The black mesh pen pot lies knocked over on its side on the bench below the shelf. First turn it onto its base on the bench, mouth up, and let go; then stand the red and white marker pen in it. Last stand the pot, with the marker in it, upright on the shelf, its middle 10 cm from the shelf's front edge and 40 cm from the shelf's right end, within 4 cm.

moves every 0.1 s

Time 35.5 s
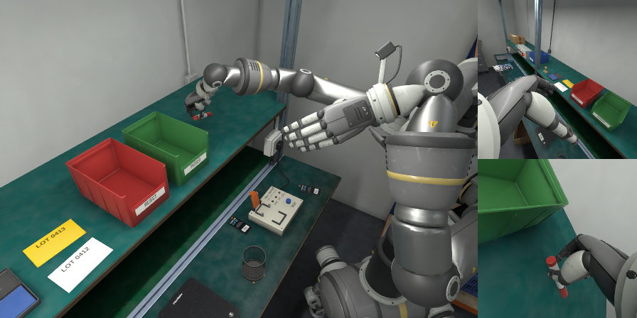C539 R461638485512598516406506532005t513526604i513551605m505537554r492534549l482533545e551612494 L528573371454565561580500560081t513510603i518411604m503411605r489410602l476412586e574614318

R534475467485502497500e511489518
R536480465485501496500
R538485464486501496500
R539490463486500496500r500501499l500501500
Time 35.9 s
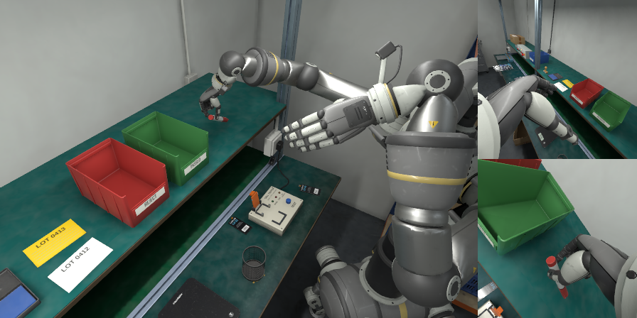C539 R475631471516599497407516532006t513526604i513551605m505538553r492535548l482534543e556609502 L529573371454565561580500560081t513510603i518411604m503411605r489410602l476412586e574614318

R539495462486499497500
R539501461487499497500e509505514
R538507461488498497500e508506512
R537512460488497497500e507510511
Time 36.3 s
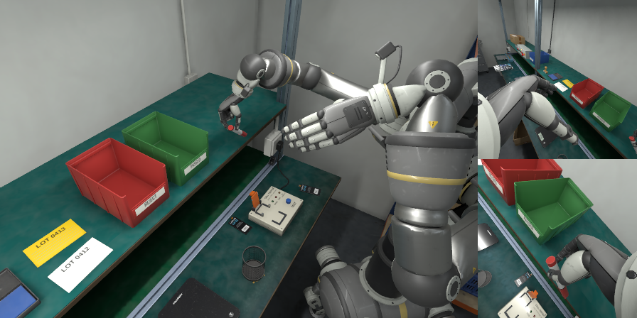C539 R494631452520595478407526525006t513526604i513551605m505538553r492535547l481535543e560611508 L528573371454565561580500560081t513510603i518411604m503411605r489410602l476412586e574614318

R535518461489497498500e506513510
R532524461489496499500e505513508
R529528461489495501500
R527531461490495502500
